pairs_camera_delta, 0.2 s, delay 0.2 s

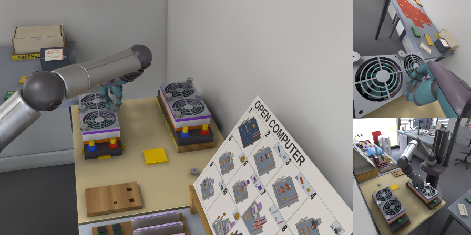R -219 -42 1438, -2 84 54, -81 -33 48, 19, tips 15 29 125, 24 63 126, 6 63 126, -10 40 66, -22 39 59. Base. Camera 848, 2 -84 -54

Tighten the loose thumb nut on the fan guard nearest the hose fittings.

position x=+0 y=+0 z=+0 grip=-18 thumb thumb_x=+3 thumb_y=+29 thumb_z=-13 index index_x=-2 index_y=-12 index_z=-5 middle middle_x=-1 middle_y=-11 middle_z=-7 ring ring_x=+0 ring_y=+0 ring_z=-3 little little_x=+1 little_y=+0 little_z=-3 | base forward=+0 left=+0 turn_left=+0.0
